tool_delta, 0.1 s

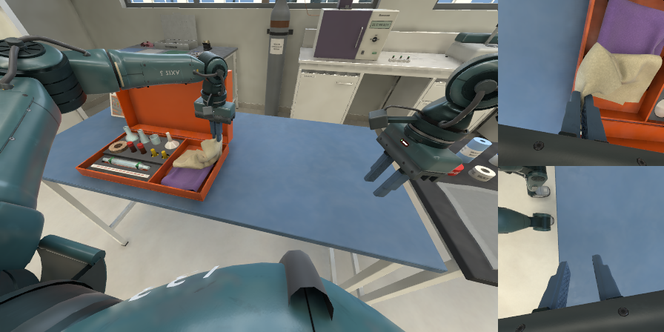R 274 281 236, -14 99 0, 1 0 100, 31. L -107 326 477, -8 100 2, -96 -8 26, 4. Base. Head 14 44. Camera 460, 0 69 72, 100 0 0

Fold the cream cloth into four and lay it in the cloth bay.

R500500500 L500487497488500500502 B500500500 E500500
